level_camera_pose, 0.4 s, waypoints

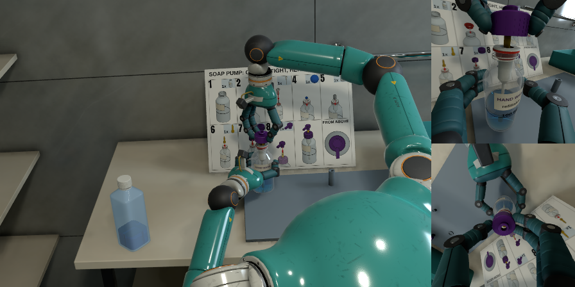R 63 789 1483, -1 100 0, -74 -1 67, 31, tips 0 -24 145, 12 23 146, -12 23 146. L 62 875 1490, 46 9 88, 89 0 -46, 48, tips 0 33 145, 12 -31 146, -12 -33 146. Base. Camera 1768, -4 48 88, 100 7 0
R516697621499600500426499567031t500500500i500500500m500500500 L516719623546509588589500454048t500500500i500500500m500500500 B500500500

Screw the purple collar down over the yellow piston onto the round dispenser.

R516700621499600500426499567016t500516495i500489496m500489496 L516719623546509588589500454033t500476493i500521495m500518496
